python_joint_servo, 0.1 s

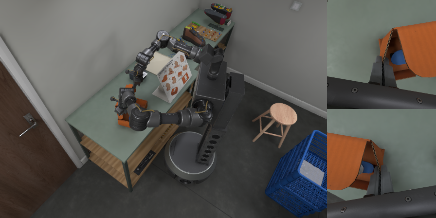R joints 102 11 -103 89 -71 -1 -31, 598 -60 193, 25 10 -96, 33 -94 -2, 2. L joints 106 30 -110 96 -64 3 -49, 608 207 194, 24 -13 -96, -43 -90 2, 2. Torso joints 745. Base. Camera 195 1020 1443, 8 -59 -80, -97 -22 6
right.servo_j([1.784, 0.195, -1.798, 1.554, -1.235, -0.013, -0.536])
right.gripper.move(0.002)
left.servo_j([1.849, 0.531, -1.923, 1.667, -1.120, 0.056, -0.862])
left.gripper.move(0.002)
torso.move(0.745)
base.move(0.000, 0.000, 0.000)

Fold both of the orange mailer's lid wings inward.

right.servo_j([1.822, 0.128, -1.858, 1.542, -1.232, 0.001, -0.310])
right.gripper.move(0.000)
left.servo_j([1.848, 0.491, -1.907, 1.691, -1.173, 0.007, -0.636])
left.gripper.move(0.000)
torso.move(0.744)
